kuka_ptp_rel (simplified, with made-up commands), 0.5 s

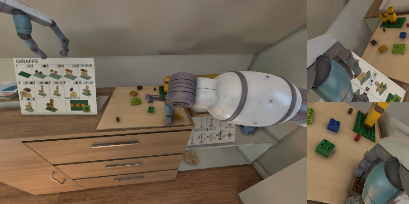R joints 124 34 -86 127 52 -93 90, 646 15 878, 1 1 -100, 100 2 1, 45, tips 21 25 153, 30 91 154, 6 90 155. L joints 111 78 -33 103 98 -96 1, 618 500 1165, -2 0 -100, -91 42 1, 46, tips 22 -25 153, 29 -91 154, 5 -91 154. Torso joints 284. Base. Camera 262 18 1248, 79 16 -59, 20 -98 0

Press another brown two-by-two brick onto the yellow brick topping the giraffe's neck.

R: GRIP(26.7)
R: SET_thumb({thumb_x 0.1, thumb_y 7.0, thumb_z 0.0})
R: SET_index({index_x 0.0, index_y -6.7, index_z 0.1})
R: SET_middle({middle_x 0.0, middle_y -7.4, middle_z 0.0})
